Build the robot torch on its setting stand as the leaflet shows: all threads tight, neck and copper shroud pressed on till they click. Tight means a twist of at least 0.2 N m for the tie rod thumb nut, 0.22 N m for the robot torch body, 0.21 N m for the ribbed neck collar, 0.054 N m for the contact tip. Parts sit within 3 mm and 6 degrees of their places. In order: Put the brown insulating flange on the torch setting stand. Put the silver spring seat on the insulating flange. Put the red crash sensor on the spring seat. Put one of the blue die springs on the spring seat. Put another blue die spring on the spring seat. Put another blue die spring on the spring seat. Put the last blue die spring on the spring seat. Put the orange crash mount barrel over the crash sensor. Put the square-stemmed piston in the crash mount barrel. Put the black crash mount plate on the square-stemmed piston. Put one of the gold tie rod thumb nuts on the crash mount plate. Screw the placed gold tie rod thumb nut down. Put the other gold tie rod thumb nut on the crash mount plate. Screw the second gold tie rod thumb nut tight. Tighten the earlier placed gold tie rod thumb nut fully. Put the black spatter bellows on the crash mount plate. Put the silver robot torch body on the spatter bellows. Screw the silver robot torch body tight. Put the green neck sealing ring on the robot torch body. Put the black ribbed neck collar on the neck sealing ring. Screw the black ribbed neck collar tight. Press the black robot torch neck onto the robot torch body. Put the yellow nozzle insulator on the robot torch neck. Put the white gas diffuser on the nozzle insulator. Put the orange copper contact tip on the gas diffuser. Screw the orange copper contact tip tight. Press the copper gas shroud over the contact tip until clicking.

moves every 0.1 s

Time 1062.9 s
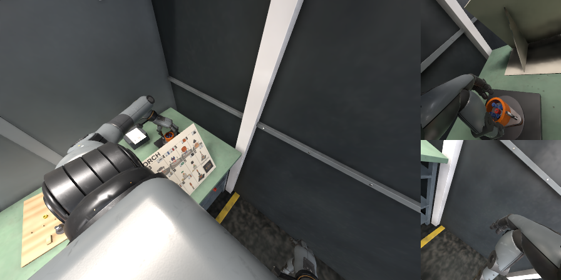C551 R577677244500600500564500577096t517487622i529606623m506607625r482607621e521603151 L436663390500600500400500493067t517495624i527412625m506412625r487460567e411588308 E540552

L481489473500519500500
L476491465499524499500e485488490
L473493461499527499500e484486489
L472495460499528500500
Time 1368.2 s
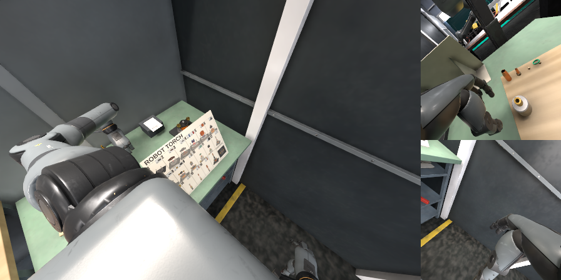C551 R577677243500600500564499577096t517487622i529606623m506607625r482607621e521602151 L388660353500600500423500563032t516487623i527421624m506456575r487459566e398575298 E540552

B460500500
B473500500
B487500500
hold
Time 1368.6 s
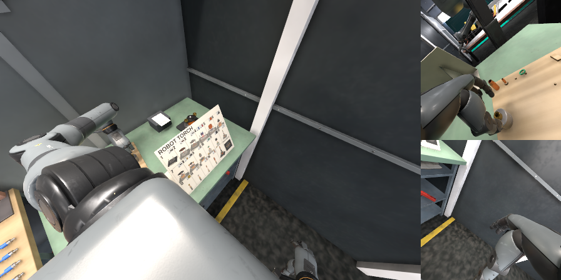C551 R578677244501600501564499577096t517487622i529606623m506607625r482607621e522602152 L388659354500600500423500563032t516487623i527421624m506456575r487459566e398575299 E540552

hold
hold
hold
hold
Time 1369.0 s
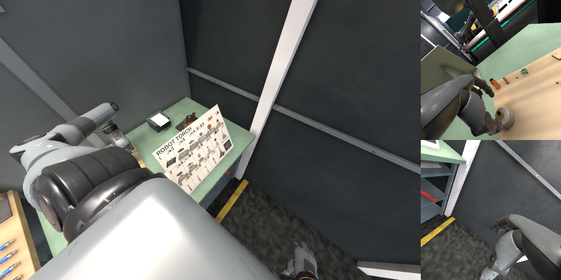C551 R577677243500600500564500577096t517487622i529606623m506607625r482607621e521602150 L387660353500600500423500563032t516487623i527421624m506456575r487459566e397575297 E540552

hold
hold
hold
hold
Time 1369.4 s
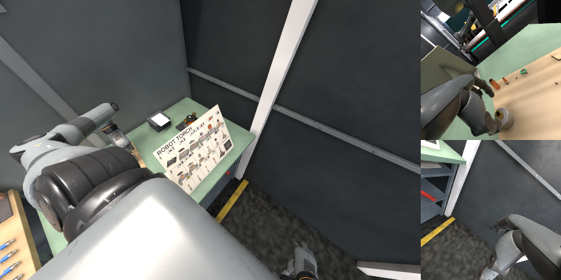C551 R577677243500600500564500577096t517487622i529606623m506607625r482607621e521602150 L387660353500600500423500563032t516487623i527421624m506456575r487459566e397575297 E540552

L501495501t500502500i500498500
L503492503
L503498503
L502506502
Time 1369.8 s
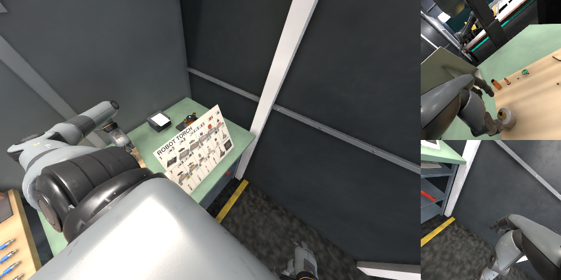C551 R577677243500600500564500577096t517487622i529606623m506607625r482607621e521602151 L389658354500600500423500564035t516488623i527419624m506456575r487459566e397574298 E540552

L501506501t501500500
hold
L500500500
hold
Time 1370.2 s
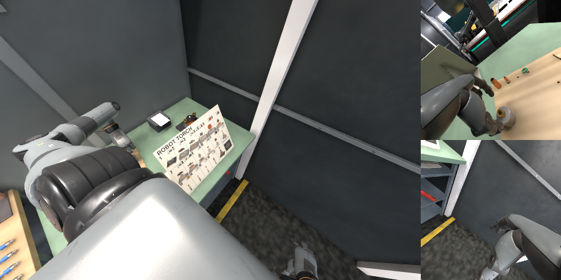C551 R577677243500600500564500577096t517487622i529606623m506607625r482607621e521602150 L389660354500600500423500563035t517489623i527419624m506456575r487459566e398575298 E540552

hold
hold
L500510502
L500520503
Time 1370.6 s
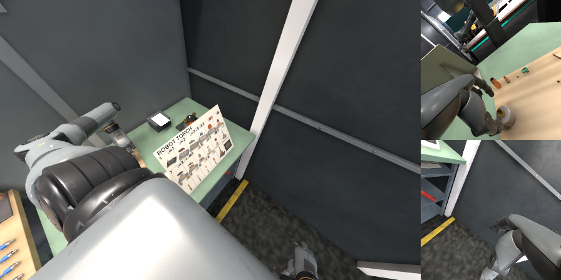C551 R577677243500600500564500577096t517487622i529606623m506607625r482607621e521602151 L389661355500600500423500563035t517489623i527419624m506456575r487459566e399576299 E540552

L500522503
L500519503
L500517501
L500514500
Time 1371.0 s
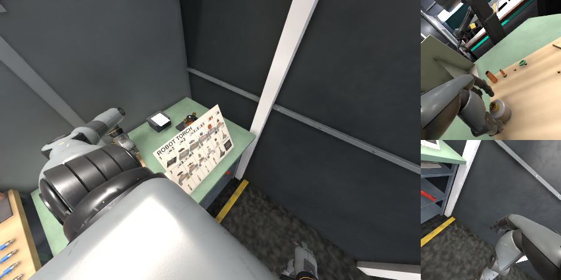C551 R577677243500600500564500577096t517487622i529606623m506607625r482607621e521602150 L389670356500600500423500563035t517489623i527419624m506456575r487459566e404582304 E540552

L500511500
L500507500
L500504500
hold
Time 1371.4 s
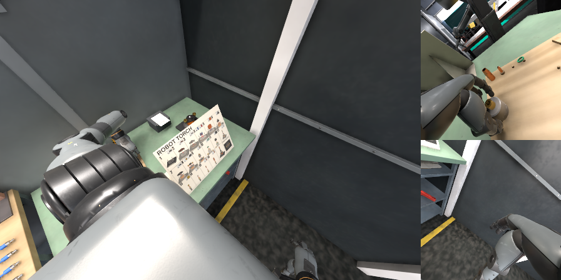C551 R577677243500600500564500577096t517487622i529606623m506607625r482607621e521602150 L389674356500600500423500563035t517489623i527419624m506456575r487459566e407584306 E540552

hold
hold
Lt500495500i500505500
hold
Li500505500
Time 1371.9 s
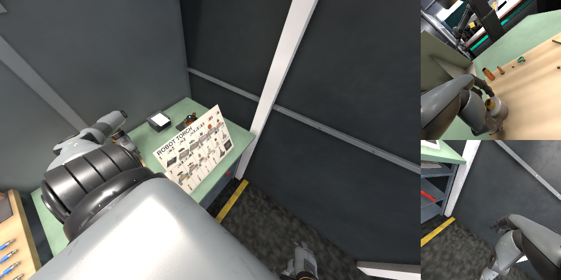C551 R577677243500600500564500577096t517487622i529606623m506607625r482607621e521602150 L389674356500600500423500563030t517485624i526422625m506456575r487459566e407584306 E540552

Lt500497500i500504500
Lt500497500i500504500
Lt500497500i500504500
Lt500496500i500499500
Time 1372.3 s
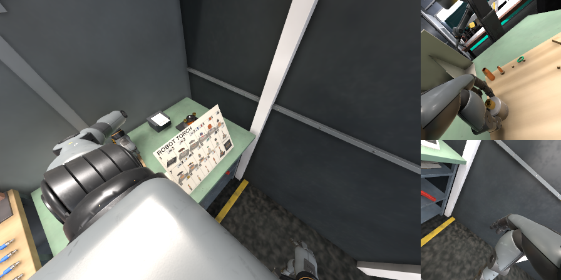C551 R577677243500600500564500577096t517487622i529606623m506607625r482607621e521602150 L389674356500600500423500563024t517482624i526426625m506456575r487459566e407584306 E540552

Lt500496500
Lt500497500i500503500
Lt500490498i499512498m500500498r500500498
Lt501483496i498518496m500500497r500500497
Lt502482495i499519495m500500497
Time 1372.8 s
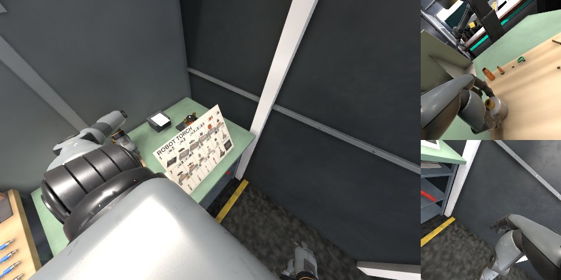C551 R577677243500600500564500577096t517487622i529606623m506607625r482607621e521602150 L389674356500600500423500563021t516479623i526428625m506456573r487459564e407584306 E540552

Lt503480496i499519495m500500497r500500497
Lm500500497r500500497
Lm500500497
Li498519495m500500497r500500497
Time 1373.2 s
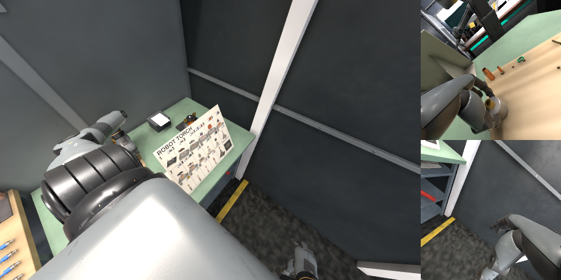C551 R577677243500600500564500577096t517487622i529606623m506607625r482607621e521602150 L389674356500600500423500563020t516479623i526428625m506456569r487459561e407584306 E540552

hold
L500498500m500500497r500499497
L500494500
L506487504500498500500m500500497r500499498
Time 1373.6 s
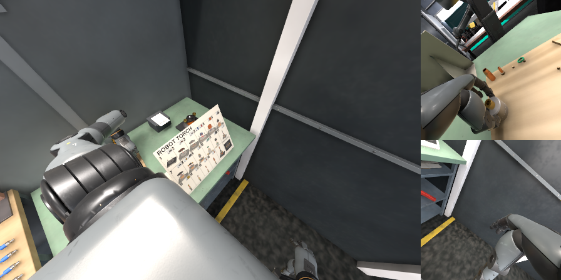C551 R577677243500600500564500577096t517487622i529606623m506607625r482607621e521602150 L389672356500600500422500563020t515479623i526428625m506456566r487458558e406584305 E540552

L517479511501495500500
L528471519501491500500
L537467525500488499500e492487498
L543467529500487499500e495488502
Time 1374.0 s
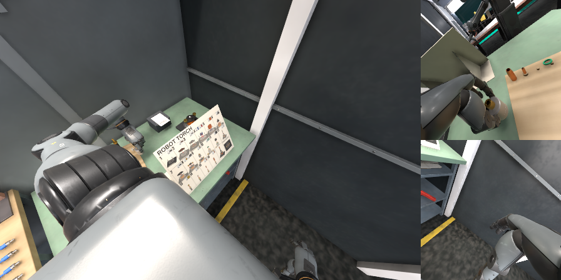C551 R577677243500600500564500577096t517487622i529606623m506607625r482607621e521602151 L402660365500600500414500551020t515479623i526428625m506456564r487458557e402579303 E540552

L545468531500486500500e498491504
L543469530500486500500e500493506
L540471528500487499500e502493507
L533476522500489499500t505481496i498520495m500499499r500499500
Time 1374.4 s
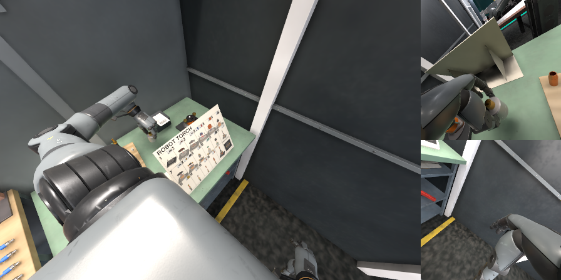C551 R577677243500600500564500577096t517487622i529606623m506607625r482607621e521602150 L420647378499600500406499533020t515479623i526428625m506456564r487458557e401575305 E540552

L525482516501492499500
L515489510501495499500
L506495505
L501498501
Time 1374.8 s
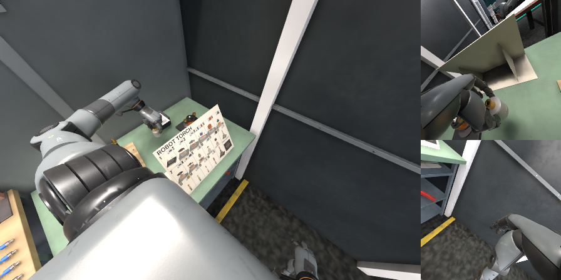C551 R577677243500600500564500577096t517487622i529606623m506607625r482607621e521602150 L426643381500600500404500527021t517479624i526428625m506455563r486457557e402574306 E540552

hold
hold
hold
hold
B507500500
